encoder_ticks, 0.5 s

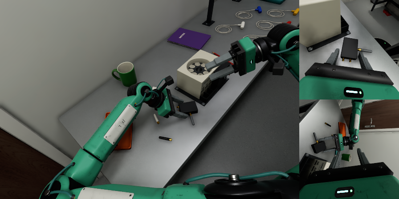R joints 52 3 -45 108 -104 68 -113, 467 198 219, -10 92 -37, -14 35 93, 52. L joints 19 69 -26 115 -72 65 -60, 477 284 16, 8 -73 -68, -100 -10 -1, 64. Torso joints 477. Camera 65 348 616, 62 9 -78, -1 -99 -13
2637,2082,1530,3274,869,2825,757,52,2260,2828,1751,3357,1231,2787,1368,64,477

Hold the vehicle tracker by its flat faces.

2637,2082,1530,3274,869,2825,757,52,2260,2827,1751,3356,1232,2788,1367,39,477
